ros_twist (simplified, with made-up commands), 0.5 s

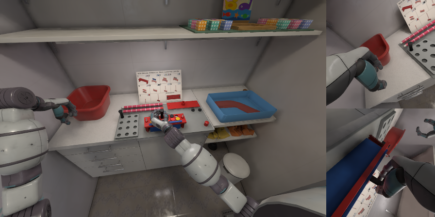R 666 -76 1011, 95 -32 -8, 31 95 -9, 19, tips 22 37 153, 30 75 154, 6 77 154. L 616 459 1092, -1 0 -100, -100 1 1, 43, tips 21 -26 153, 30 -89 155, 6 -90 154. Base. Head -8 42. Camera 117 -12 1551, 74 -10 -67, -14 -99 0

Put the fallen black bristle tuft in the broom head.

right_twist: {linear: {x: 0.000, y: -0.001, z: -0.025}, angular: {x: 0.00, y: 0.00, z: 0.00}}
right_gripper: {position: 0.004}
right_thumb: {thumb_x: 0.000, thumb_y: 0.000, thumb_z: 0.000}
right_index: {index_x: 0.000, index_y: 0.000, index_z: 0.000}
right_middle: {middle_x: 0.000, middle_y: 0.000, middle_z: 0.000}
left_twist: {linear: {x: 0.000, y: 0.000, z: 0.000}, angular: {x: 0.00, y: 0.00, z: 0.00}}
left_gripper: {position: 0.043}
left_thumb: {thumb_x: 0.000, thumb_y: 0.000, thumb_z: 0.000}
left_index: {index_x: 0.000, index_y: 0.000, index_z: 0.000}
left_middle: {middle_x: 0.000, middle_y: 0.000, middle_z: 0.000}
cmd_vel: {linear: {x: 0.000, y: 0.000}, angular: {z: 0.000}}
head: {pan: 0.00, tilt: 0.00}
